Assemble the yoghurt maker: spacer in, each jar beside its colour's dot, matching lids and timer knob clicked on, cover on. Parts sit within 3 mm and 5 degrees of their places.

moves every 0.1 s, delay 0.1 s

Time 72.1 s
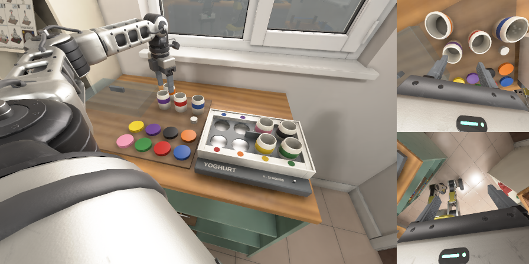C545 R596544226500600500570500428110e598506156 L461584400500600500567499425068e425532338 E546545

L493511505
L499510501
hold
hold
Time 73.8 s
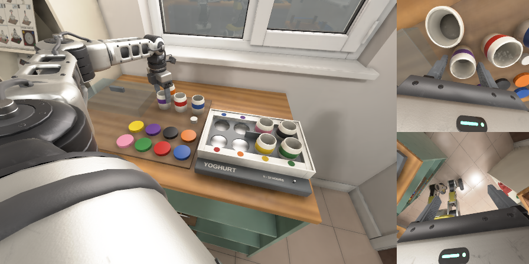C545 R596544226500600500570500428110e598506156 L459599403500600500567500425068e427534339 E546545

hold
hold
hold
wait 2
L500493500
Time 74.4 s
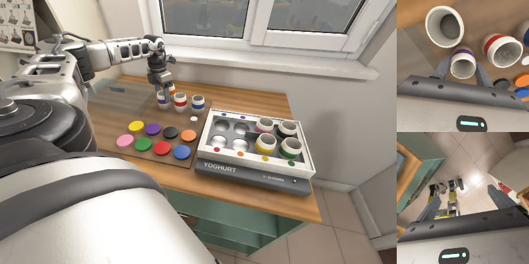C545 R596544226500600500570500428110e598506156 L459599403500600500567500425055e427534339 E546545

L500484500
L501469499
L503458498
L510453494
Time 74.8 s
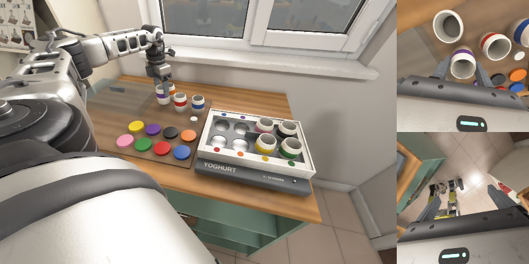C545 R596544226500600500570500428110e598506156 L459587402500600500567500425055e425531338 E546545

L519455488
L530464482
L539476477
L544488473
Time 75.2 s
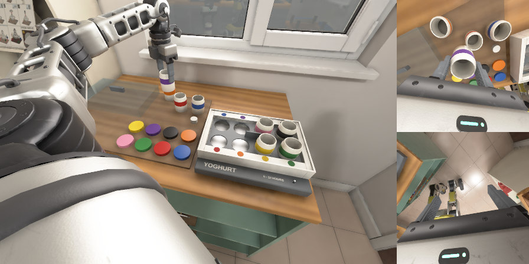C545 R596544226500600500570500428110e598506156 L469572396500600500567500425055e426529339 E546545

L546495472
L546498471
L546498471e518496507
L546499472
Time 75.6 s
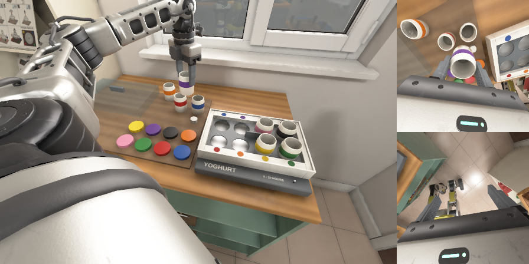C545 R596544226500600500570500428110e598506156 L489569383500600500567500425055e432529341 E546545

L546498472
L546498471
L546498472
L546498472500501500500
